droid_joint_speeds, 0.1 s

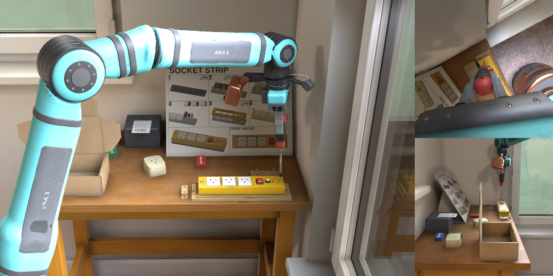R joints 19 15 86 -4 74 -134, 780 -256 223, 6 -8 -99, -89 -45 -2, 31. Base. Camera -410 -989 918, 68 57 -47, 64 -77 0

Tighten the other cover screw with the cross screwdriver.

[-0.01, 0.00, 0.06, -0.02, -0.09, -0.36, 0.80, 0.000, 0.000, 0.00]
